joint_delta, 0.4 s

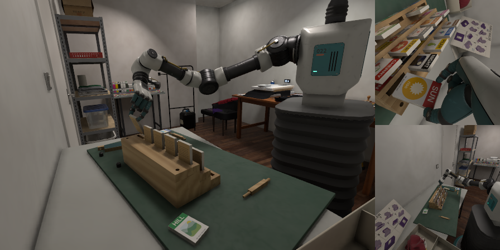R joints 39 58 70 84 -90 -105, 515 -558 211, 54 -17 -83, 15 98 -10, 34, tips 15 13 124, 15 79 125, 6 45 62, -10 42 56, -22 42 51. Torso joints 395. Base. Camera 955 73 387, -74 -61 -29, -63 77 -4

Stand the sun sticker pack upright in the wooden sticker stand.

R494501501502508497485t501516498i501486498m500500501r500500500l500500500 B500500500
